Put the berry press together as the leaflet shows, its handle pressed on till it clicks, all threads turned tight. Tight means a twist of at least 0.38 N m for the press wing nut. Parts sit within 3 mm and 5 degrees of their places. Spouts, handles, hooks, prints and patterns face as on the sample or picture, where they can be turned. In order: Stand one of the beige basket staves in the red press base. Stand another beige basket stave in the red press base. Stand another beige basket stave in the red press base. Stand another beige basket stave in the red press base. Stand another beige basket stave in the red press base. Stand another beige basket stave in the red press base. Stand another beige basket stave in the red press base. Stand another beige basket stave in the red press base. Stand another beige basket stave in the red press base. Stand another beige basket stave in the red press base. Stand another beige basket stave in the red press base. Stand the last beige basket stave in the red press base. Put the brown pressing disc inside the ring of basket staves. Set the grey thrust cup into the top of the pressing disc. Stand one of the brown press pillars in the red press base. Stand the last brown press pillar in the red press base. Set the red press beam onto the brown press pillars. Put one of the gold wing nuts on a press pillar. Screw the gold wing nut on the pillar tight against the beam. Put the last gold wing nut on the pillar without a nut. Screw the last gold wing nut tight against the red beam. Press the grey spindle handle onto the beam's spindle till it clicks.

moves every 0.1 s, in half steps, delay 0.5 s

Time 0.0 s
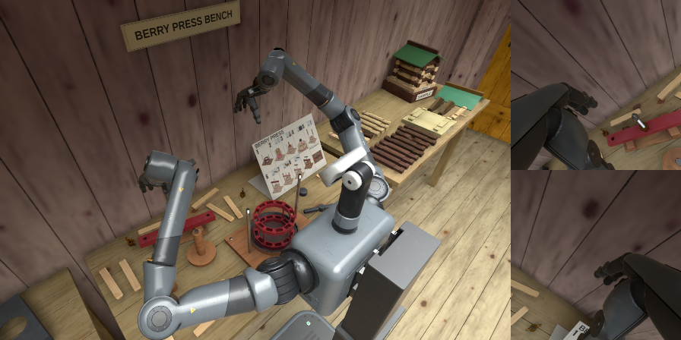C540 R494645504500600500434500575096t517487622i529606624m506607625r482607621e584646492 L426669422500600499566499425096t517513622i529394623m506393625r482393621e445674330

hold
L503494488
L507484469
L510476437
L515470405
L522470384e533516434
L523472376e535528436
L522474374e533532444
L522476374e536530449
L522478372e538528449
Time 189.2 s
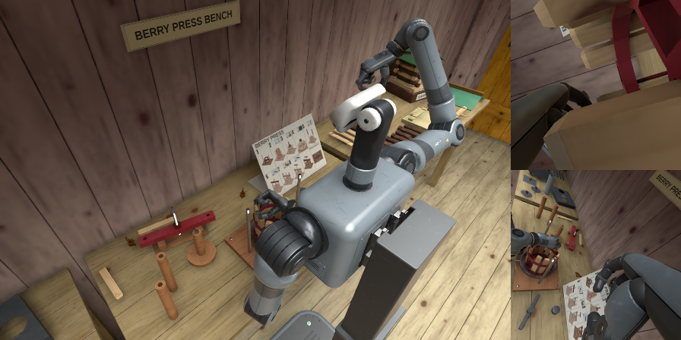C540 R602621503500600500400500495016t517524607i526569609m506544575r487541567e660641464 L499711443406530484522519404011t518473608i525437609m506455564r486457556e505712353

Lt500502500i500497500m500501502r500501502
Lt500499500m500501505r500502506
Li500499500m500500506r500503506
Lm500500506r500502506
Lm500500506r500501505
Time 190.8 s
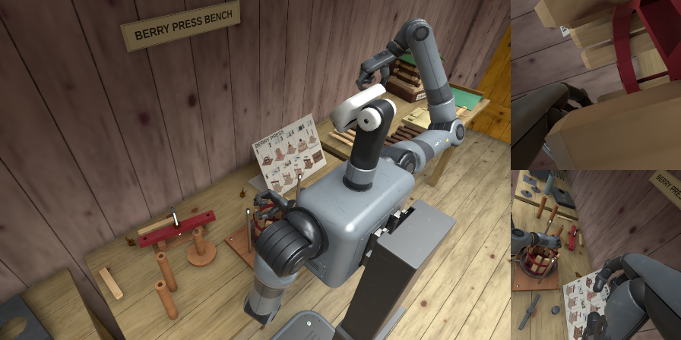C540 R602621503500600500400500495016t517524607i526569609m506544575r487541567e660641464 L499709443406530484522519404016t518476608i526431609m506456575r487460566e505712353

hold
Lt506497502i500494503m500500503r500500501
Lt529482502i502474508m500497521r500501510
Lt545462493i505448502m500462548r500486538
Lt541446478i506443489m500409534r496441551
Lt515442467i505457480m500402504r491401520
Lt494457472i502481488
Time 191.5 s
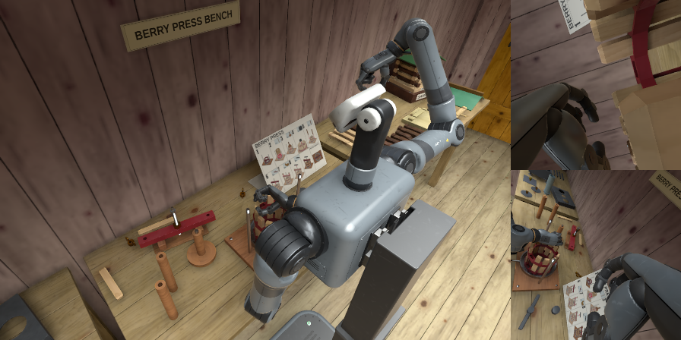C540 R602621503500600500400500495016t517524607i526569609m506544575r487541567e660641464 L499705443406530484522519404016t518476608i526431609m506456575r487460566e505712354

Lt493480486i501492492
Lt493494497i500499500m500499499
Lt496505508i499507507m500536517r501513509
Lt489511514i498520517m500587506r506563515
Lt481517515i497524517m500598462r508596483
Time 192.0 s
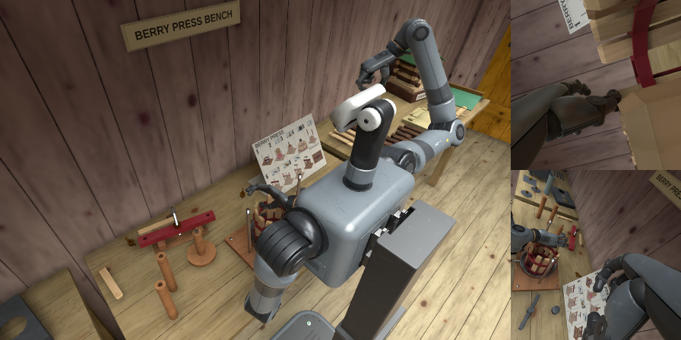C540 R602621503500600500400500495016t517524607i526569609m506544575r487541567e660641464 L499705443406530484522519404033t571412584i533363602m506362615r481382616e505712354

Lt478515510m500561443r506578449
Lt484510504i499510505m500519458r502534448
Lt492505501i499507503m500502486
Lt497504501m500500493r500500492
L500498500r500499494
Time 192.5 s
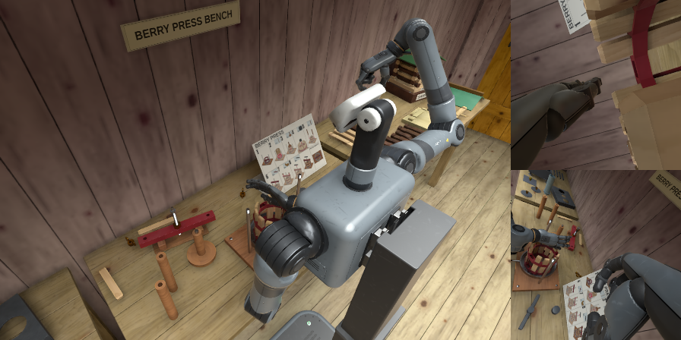C540 R602621503500600500400500495016t517524607i526569609m506544575r487541567e660641464 L499705443406530484522519404000t556408587i531373611m506421622r483407620e505712354

L502472511497506505500e488498516
L507434526495516513500e477494532
L512416539491526523500
L514416548490532528500
L519420553488536534500
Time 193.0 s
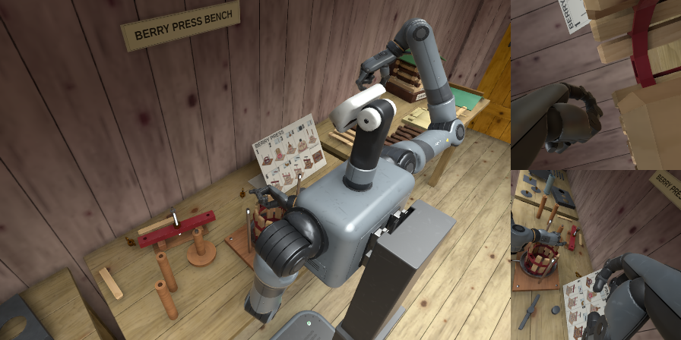C540 R602621503500600500400500495016t517524607i526569609m506544575r487541567e660641464 L499705443406530484522519404000t536422594i530390620m506460567r487464564e505712354

L524420557485540540500
L529422556484540544500
L533430556484540546500
L537438553483540548500e441466536
L538446549485540550500
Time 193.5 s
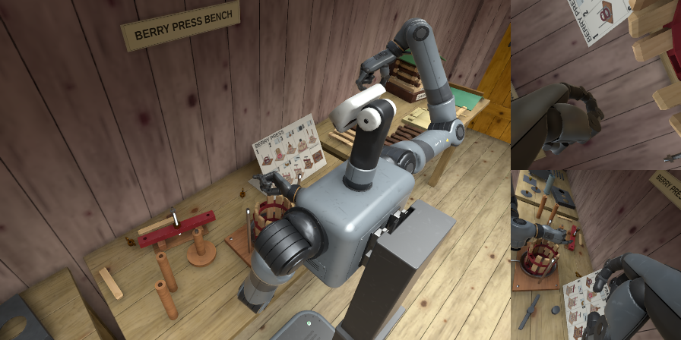C540 R602621503500600500400500495016t517524607i526569609m506544575r487541567e660641464 L501686453401512503499514401000t536423594i530390620m506459565r487463560e497709364

L538454543484538552500
L538462539484536552500
L539470535484534552500
L538478531486534554500
L535486526486532554500
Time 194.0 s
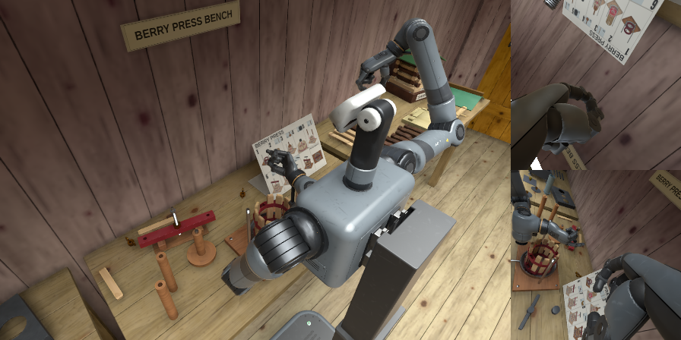C540 R602621503500600500400500495016t517524607i526569609m506544575r487541567e661641464 L511666470412474540461490408000t536423594i530390620m506459565r487463560e483701374

L530492523486532554500e437430517
L526500520486532554500
L523504517485530556500
L518512512485528556500
L510518508485528556500
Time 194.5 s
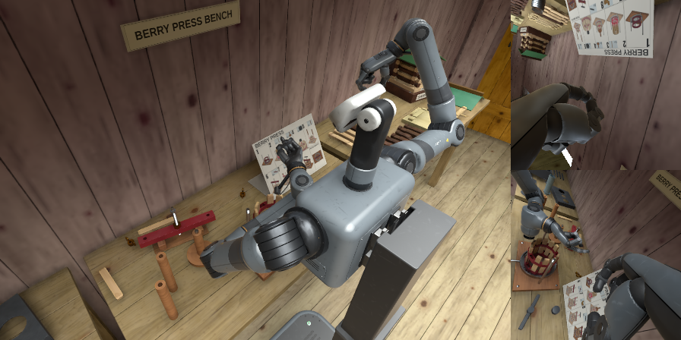C540 R602621503500600500400500495016t517524607i526569609m506544575r487541567e661641464 L523656481451447569448455428000t536423594i530390620m506459565r487463560e468688380

L503524507485528556500
L497528503485530556500
L490532500485528556500
L480534498484528556500
L468538495484528556500
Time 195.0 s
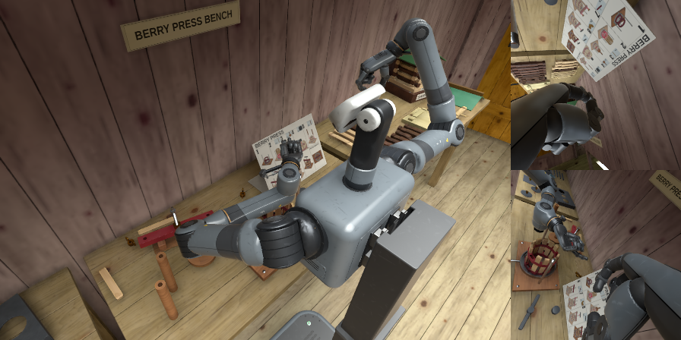C540 R602621503500600500400500495016t517524607i526569609m506544575r487541567e660641464 L531658486503444583464422449000t536423594i530390620m506459565r487463560e453665382

L461540493483528558500
L449540491481526557500
L439538489482526555500
L428538484480526555500
L420536480477526556500
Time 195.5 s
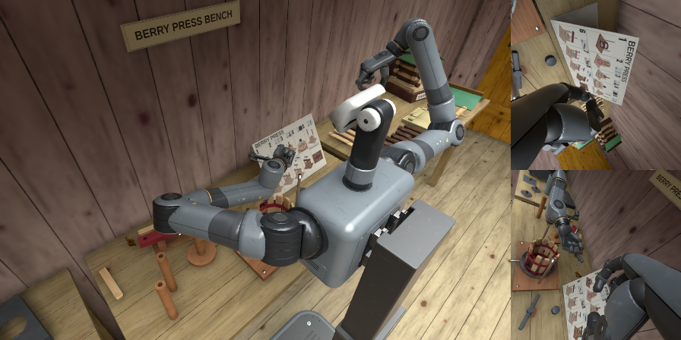C540 R602621503500600500400500495016t517524607i526569609m506544575r487541567e660641464 L530667486549470582499406466000t536423594i530390620m506459565r487463560e445635381

L409530478475526556500
L397526475473524556500
L395520475474522552500
L399512474475520548500e543454508
L398506471474518543500e515482497
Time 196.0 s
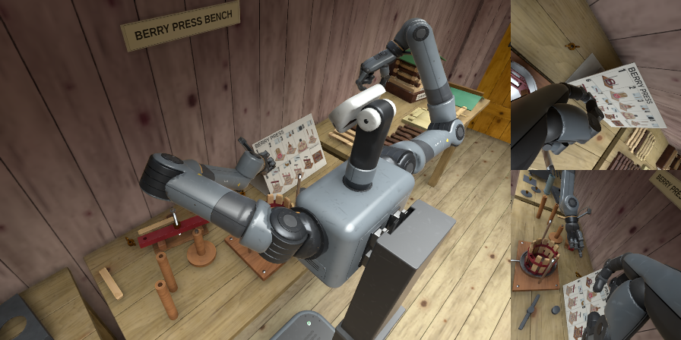C540 R602621503500600500400500495016t517524607i526569609m506544575r487541567e660641464 L514680482573516567541412477000t536423594i530390620m506459565r487463560e454601380

L385504466470516544500e504492491
L382496461468516544500e497498487
L382488458468514542500e487504483
L387480456469512538500e480512481
L390474453467508536500e474520478
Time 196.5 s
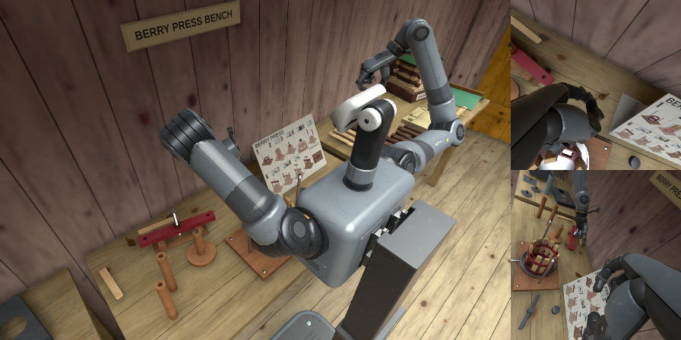C540 R602621503500600500400500495016t517524607i526569609m506544575r487541567e661641464 L487687474566562543573434482000t536423594i530390620m506459565r487463560e467584380

L392468451466506533500e470524477
L395464448464506531500e470526479
L398460445465504529500e472528479
L403456440465500527500e474530480
L410456435464496525500e475530482
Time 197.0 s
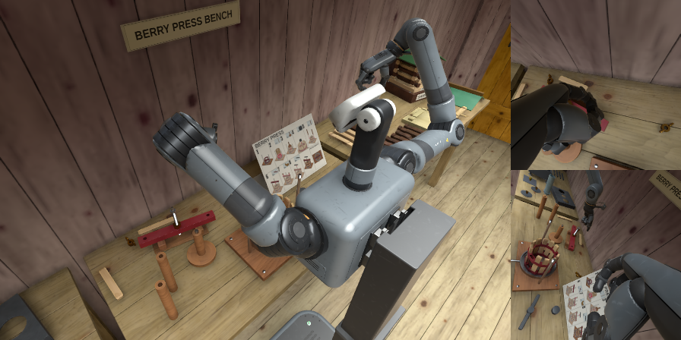C540 R602621503500600500400500495016t517524607i526569609m506544575r487541567e660641464 L454684461541590513591461487000t536423594i530390620m506459565r487463560e462586374

L417460432462494522500e486518491
L431484440467494517500e488518499
L454536459477496511500e484528509
L474580478486498507500
L490594492
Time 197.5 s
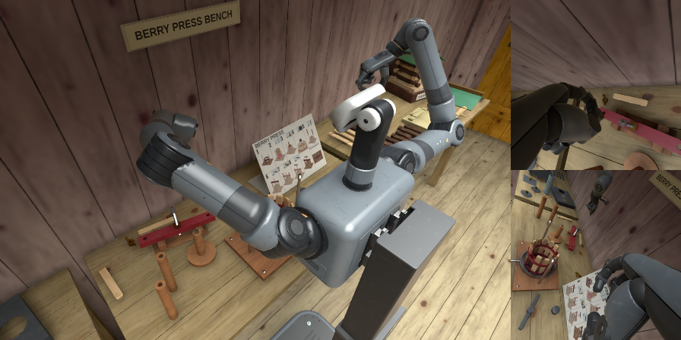C540 R602621503500600500400500495016t517524607i526569609m506544575r487541567e660641464 L426673444516597481598483494000t536423594i530390620m506459565r487463560e455593367

L498586500
L502576500
L500558500
L500530500
hold
